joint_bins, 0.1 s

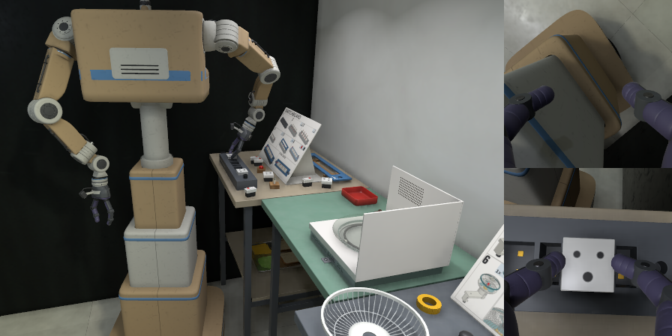R joints 59 40 -110 61 -38 29 100, 327 -287 922, -14 51 -85, 97 26 0, 37, tips 0 -27 145, 0 27 146. L joints -30 18 -42 73 -1 -46 -77, -55 224 757, -18 -2 -98, 53 84 -11, 58, tips 0 38 146, 0 -37 147. Torso joints 755. Base. Camera -1364 -357 1454, 94 -2 -34, -1 -100 1

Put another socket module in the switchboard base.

126 126 128 124 129 130 127 45 128 128 128 128 128 128 128 128 128 128 128 128 128 119 128 128 128 128 128 128 128 128 128 128
